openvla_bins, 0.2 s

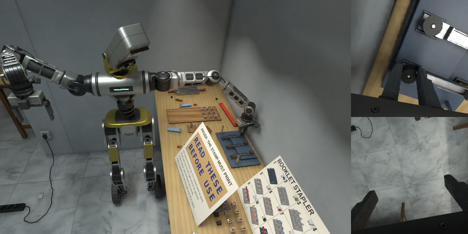R -584 4 903, -3 78 63, 99 -7 14, 110. L 437 109 1416, -4 78 62, -94 18 -29, 24. Base. Camera 1009, 4 -78 -63

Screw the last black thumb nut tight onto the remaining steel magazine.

128 128 128 128 128 128 255 127 129 128 127 172 162 42 128 128 128
